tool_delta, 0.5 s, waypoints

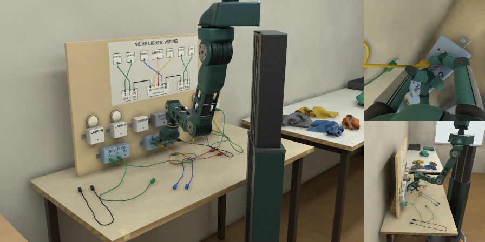R -116 675 1898, -46 74 49, -51 -67 54, 31, tips 0 30 106, 18 10 145, -18 10 145. Base. Camera 735, 0 28 96, 100 1 0

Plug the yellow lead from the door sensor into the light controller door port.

R499501500500500500523t500500501i513507504m488507504 B500500500
